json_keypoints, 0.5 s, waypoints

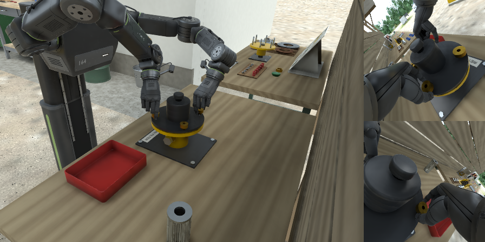R 451 -53 138, 0 0 -100, 62 -79 0, 14, tips 12 21 104, 13 59 105, 5 37 62, -8 34 55, -18 32 50. L 566 63 140, 0 1 -100, 17 98 1, 14, tips 13 -21 105, 12 -59 106, 5 -36 61, -8 -33 55, -18 -33 50. Base. Camera 906 -682 572, -42 75 -51, 86 51 4
{"right": {"points": [450.9, -53.3, 257.8, 440.2, -39.6, 137.8, 461.5, -66.7, 137.8], "thumb": [12.4, 20.7, 104.4], "index": [13.1, 58.8, 105.1], "middle": [5.1, 36.8, 61.9], "ring": [-8.2, 34.0, 54.8], "little": [-17.6, 32.3, 49.9]}, "left": {"points": [566.8, 61.5, 259.8, 569.2, 79.6, 140.0, 563.4, 46.4, 139.6], "thumb": [12.7, -21.3, 104.7], "index": [12.0, -58.8, 105.7], "middle": [5.4, -36.3, 61.5], "ring": [-7.9, -33.5, 54.7], "little": [-18.1, -32.8, 50.0]}, "base": [0.0, 0.0, 0.000]}

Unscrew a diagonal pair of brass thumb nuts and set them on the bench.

{"right": {"points": [450.8, -52.8, 259.2, 441.3, -51.0, 139.1, 460.9, -54.8, 139.2], "thumb": [13.9, 36.2, 100.2], "index": [15.1, 44.0, 100.7], "middle": [5.2, 36.8, 59.8], "ring": [-8.2, 34.0, 52.3], "little": [-17.4, 33.0, 48.4]}, "left": {"points": [565.2, 61.6, 260.1, 560.2, 70.6, 140.2, 570.6, 53.6, 140.1], "thumb": [13.7, -36.3, 100.0], "index": [14.8, -41.4, 100.1], "middle": [5.4, -36.4, 58.9], "ring": [-8.0, -33.4, 52.4], "little": [-17.1, -32.9, 47.9]}, "base": [0.0, -0.1, 0.000]}
